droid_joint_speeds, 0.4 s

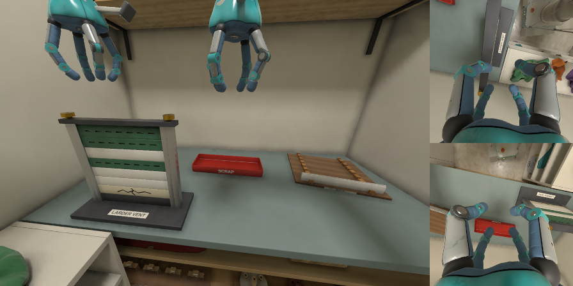R joints 94 43 -65 95 101 -100 36, 442 -108 372, 0 1 -100, 80 61 0, 54, tips 0 -39 123, 29 0 123, 0 29 123, -29 0 123. L joints 97 41 -68 70 -81 102 -89, 536 158 392, 0 1 -100, -77 -64 0, 54, tips 0 38 124, 29 0 124, 0 -29 124, -29 0 124. Torso joints 513. Base. Head -12 21. Camera 167 -19 366, 91 -19 -36, -20 -98 0

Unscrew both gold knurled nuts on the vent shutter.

[0.13, -0.51, -0.13, -0.74, -0.13, 0.06, 0.47, 0.85, 0.000, 0.041, -0.015, -0.067, 0.000, -0.030, 0.000, -0.067, -0.030, 0.067, 0.000, -0.030, -0.14, 0.09, -0.03, -0.37, -0.14, -0.08, -1.19, 0.88, 0.000, -0.045, -0.017, -0.061, 0.000, -0.030, 0.000, 0.061, -0.030, 0.061, 0.000, -0.030, 0.000, 0.000, 0.000, 0.000, 0.00, 0.00]
